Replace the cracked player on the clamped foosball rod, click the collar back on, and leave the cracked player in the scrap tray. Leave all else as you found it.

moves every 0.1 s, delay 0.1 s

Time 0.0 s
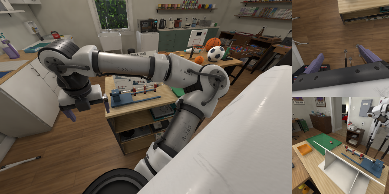C543 R445581308488599505591509540110e541542307

hold
B500499500
B500496499
B500493498
B501489497
B501485496
B501480495
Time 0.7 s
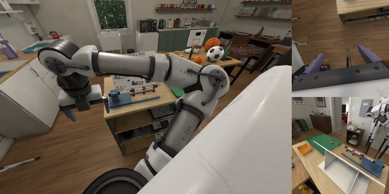C543 R448576309488599505591509540110e544537307

B501477494
B501474494
B502471493
B502467492
B502464491
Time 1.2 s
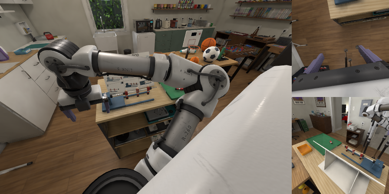C543 R446578309488599505591509540110e542539308

B501462490
B501460490
B502458489
B502456489
B502454489
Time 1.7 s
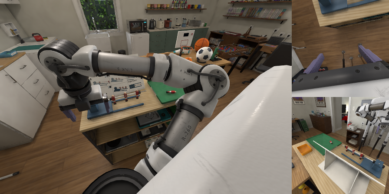C543 R451580313488599505591509539110e549542312

B502453489
B502452488
B502451487
B502451487
B503451488
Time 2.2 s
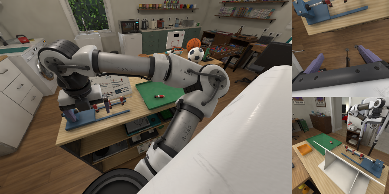C543 R449578312488599505592509539110e545539309

B502452488
B502452488
B502453488
B502454489
B502456489
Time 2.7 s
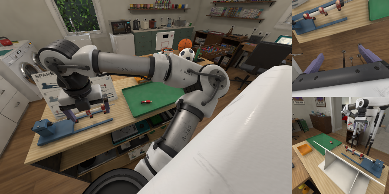C544 R450580306488599505591509539110e548541305

B502458489
B502460490
B502462491
B502465491
B501468492
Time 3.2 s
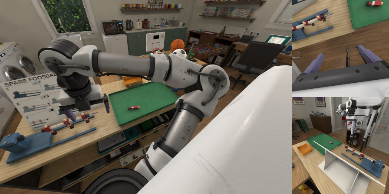C543 R448580312488599505592509539110e546541311

B501472493
B501475494
B501478494
B501481495
B501485496
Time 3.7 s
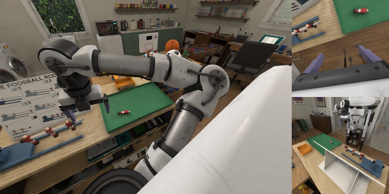C543 R449580310488599505591509539110e546541308

B501489497
B500494498
hold
hold
hold
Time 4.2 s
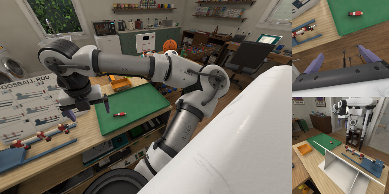C543 R448580311488599505591509540110e544541309

hold
hold
hold
hold
R497502502501497502460
R494504504502493504460
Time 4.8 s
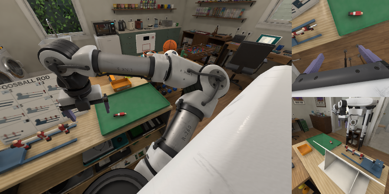C543 R448580311488599505591509540110e544541309

R488507507503486508460
R484510509505479511500
R479513511506474515460
R478514513507472516462
R477515513508472516500
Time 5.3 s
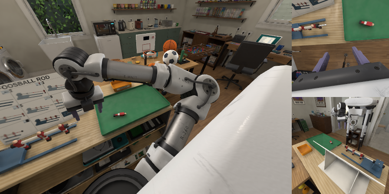C543 R441584315469595506572520567070e546559315

R477515513508472516500
R476514513507472517500
R476514514507471517500
R477514513508471517500
R477514513508472516500
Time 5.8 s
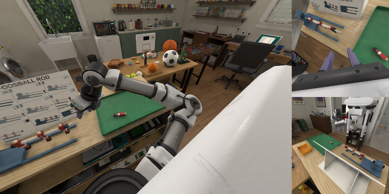C543 R430591321445584496530524593042e545580319

R477514512508472516500
R476515512507471516500
R473517510507471517500
R470520508507473516500
R468524503507477513500
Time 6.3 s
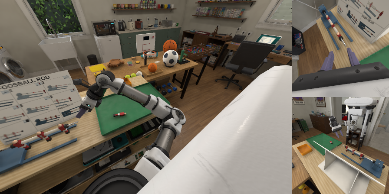C543 R417600328430566472471510595042e532608322

R468524497505483510500
R475519494503490506500
R484513494
R493506497
R497502499
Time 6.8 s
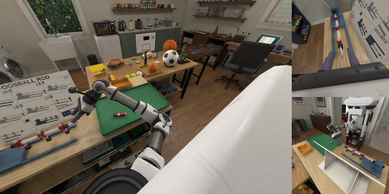C543 R405609326430560460451500587042e523615323

hold
R500500500
hold
R499502499
R496504497
R491508495
R487512492
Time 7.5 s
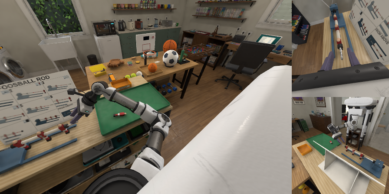C543 R404610326430560461451500587042e522615323

R485514491
R484514491
R486513492500500500492
R489511493
R494507496
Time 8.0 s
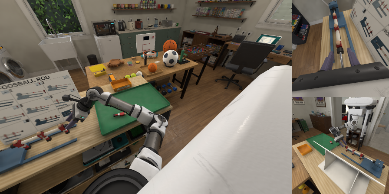C543 R396616322430560461451500587042e518618323

R497503498
hold
R500500500500500500466
hold
hold
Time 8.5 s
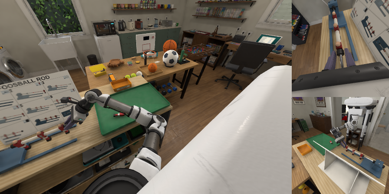C543 R395618320430560461451500587023e517619323

hold
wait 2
R505500503
R510500506
R520500511
R527500515
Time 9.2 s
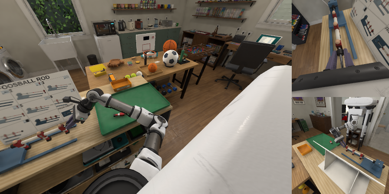C543 R399618323430560461451500587022e520619322

R533500518
R535500520
R533501524500503500500
R530501530500506500500
R523503541500512500500
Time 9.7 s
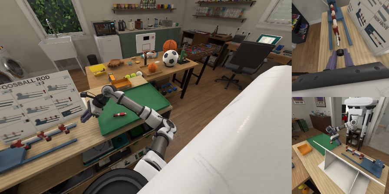C543 R413619332429559463454500589022e529620317

R515504550500518500500
R509506556500523500500
R508506556500524500500
R507508555500524500500
R507510551501522500500
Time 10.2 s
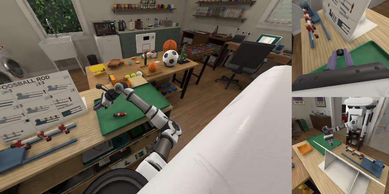C543 R421621360420559490489501599022e535620314

R505516543501519499500
R504520534501515500500e497509496
R502524522500510500500
R501524511500505500500
R500522504
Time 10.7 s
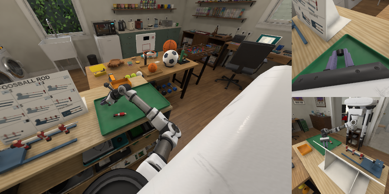C543 R422630375420559508511500599022e534623313

R500517501
R500509500
hold
hold
R500502500500500500520
hold
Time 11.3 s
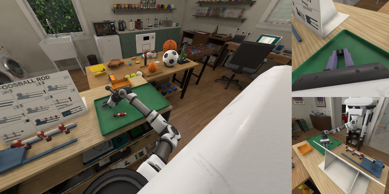C543 R422635376420559509511500599022e534626311

hold
hold
hold
hold
hold
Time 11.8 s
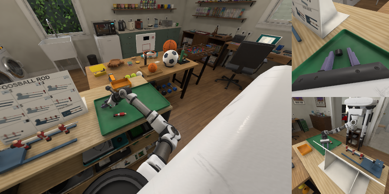C543 R422636376420559509512500599042e534626311

hold
hold
hold
R503494499
R506487499
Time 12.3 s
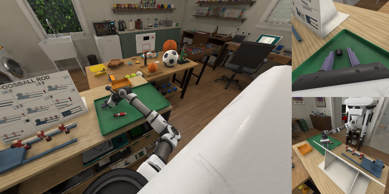C543 R422636375420559509511500599042e534626311

R512475499
R515467497
R512465489500497500500
R502469478500492500500
R490475465500487500500
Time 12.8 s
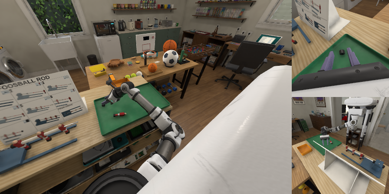C543 R428622372420559507509500600042e538621311

R480480455500483500500
R475483449500481500500
R473484448499480500500
R473485448499480500500
R473486448500480500500
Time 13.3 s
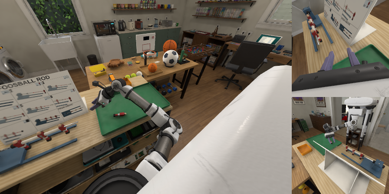C543 R417613349421560483480500598042e535617316

R473488449500481500500
R471492451500483500500
R469502459499487500500
R469511468500492500500
R476514480500496500500
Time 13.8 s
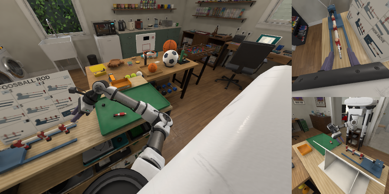C543 R401611325430560462453500588042e522614324

R484511488
R492506495
hold
R500500501
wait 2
R497503499
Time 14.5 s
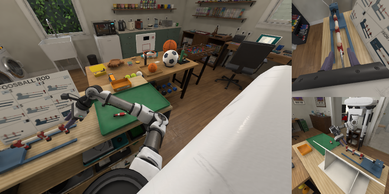C543 R397613322430560461451500587042e519616324

R494505497
R489509494
R487511493500500500487
R488511493
R491508495
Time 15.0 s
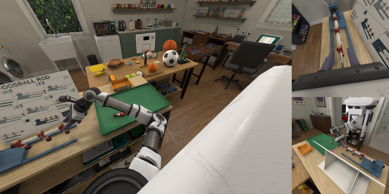C543 R393617320430560461451500587042e516617324

hold
R498502499
hold
R500500500500500500471
hold
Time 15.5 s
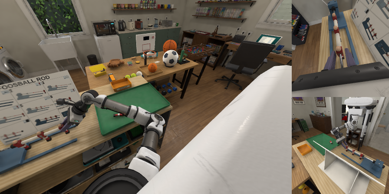C543 R391619319430560461451500587022e515618324

hold
hold
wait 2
R505500503
R512500507
R522500513e515507492
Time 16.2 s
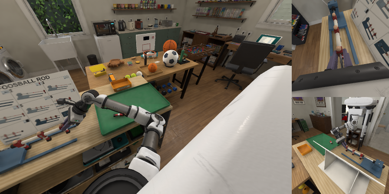C543 R392619319430560461451500587017e516618324

R530500517
R535500519
R536499520500500500500
R536499520
R536499522500502500500
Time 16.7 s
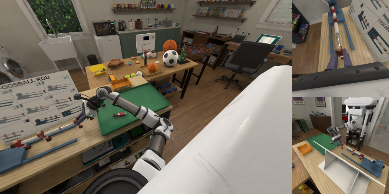C543 R408619328430560461452500588017e525620319

R537497528500508500500
R537495535500515500500
R536493541500523500500
R534492544500527500500
R533492544500529500500
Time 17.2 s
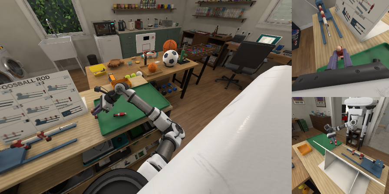C543 R426616344422559479474500596017e538621312

R532494543500528500500
R529501539500526500500
R524508533500521500500
R516517521500514500500
R508522512500508500500
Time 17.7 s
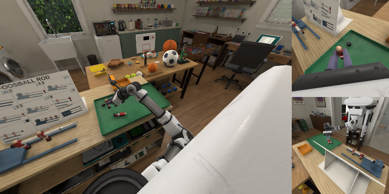C543 R440617364420559513516500599017e549621303

R503521504
R501517501
R500509500
hold
R500501500
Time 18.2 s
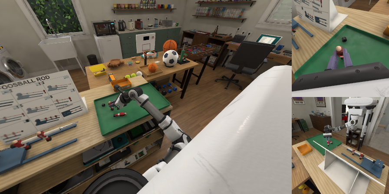C543 R441624365421559516520500598017e549626298

hold
hold
R500501500500500499525
hold
hold
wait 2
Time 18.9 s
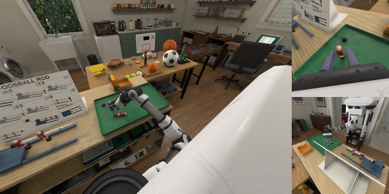C543 R441625365421560516520500598042e549625299

hold
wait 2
R502495499
R506488499
R512477498
R514470496
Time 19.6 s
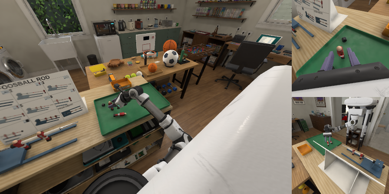C543 R443622365421560516520500598042e550624299

R510469492500498500500
R500473488500495500500
R485481480500491500500
R471488473500487500500
R461494467500485501500
